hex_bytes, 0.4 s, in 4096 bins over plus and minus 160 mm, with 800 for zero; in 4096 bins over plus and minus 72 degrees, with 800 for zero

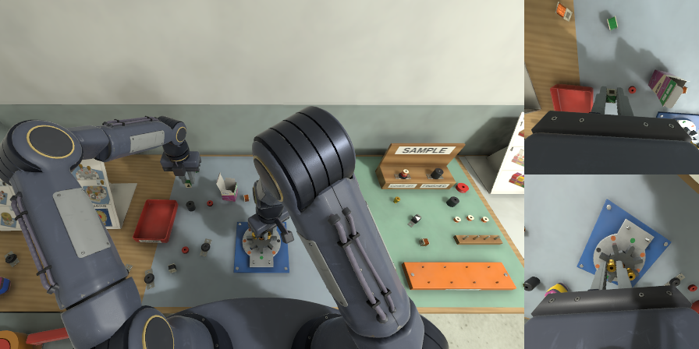R 20 715 328, 0 100 0, -83 0 -56, 17. L -252 690 513, 0 100 -1, 100 0 -1, 18. Base. Head 0 52. Camera 1591, 0 79 61, 100 0 0

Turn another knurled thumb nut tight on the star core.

8008008007FC800806B63800800800800800800EAA800800800800800
